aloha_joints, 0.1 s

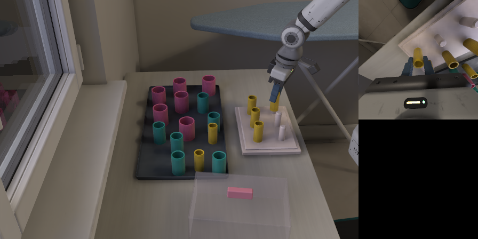R joints 37 9 134 -1 27 1, 369 -236 88, 14 -11 -98, 62 79 0, 26. Torso joints 372. Camera 796 889 821, -8 -82 -57, -99 13 -4
[0.650, 0.153, 2.347, -0.009, 0.467, 0.022, 0.24, 0.372]

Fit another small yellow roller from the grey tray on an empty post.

[0.650, 0.182, 2.357, -0.010, 0.427, 0.022, 0.20, 0.372]
